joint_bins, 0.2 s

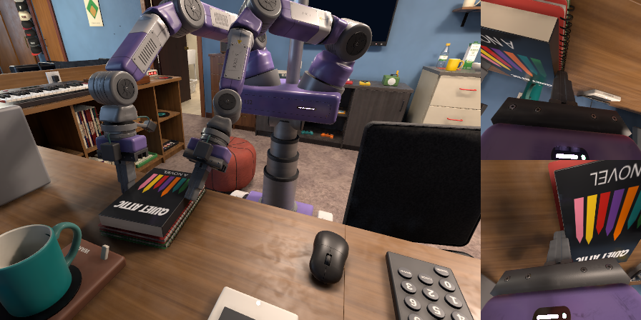R joints 9 71 -4 55 -15 45 -11, 632 -236 49, 15 7 -99, -16 99 5, 0. L joints -53 89 -46 84 -20 -10 77, 603 -80 53, 68 -8 -73, -3 99 -14, 0. Torso joints 242. Camera 968 182 364, -83 -33 -45, -38 92 2

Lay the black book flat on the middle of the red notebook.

130 125 129 126 129 134 126 109 127 121 127 137 127 124 126 109 128
